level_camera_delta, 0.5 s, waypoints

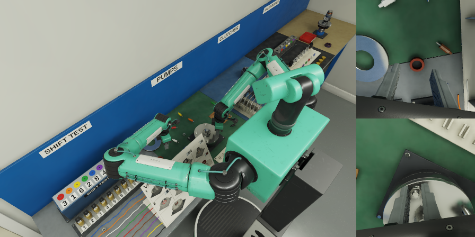R 225 1196 878, 0 100 0, -15 0 -99, 18. L -101 1133 748, 0 100 0, 40 0 -92, 45. Base. Camera 1273, -2 77 64, 100 2 0

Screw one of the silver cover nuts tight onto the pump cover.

R500500500500628500482 L500500500 B500500500
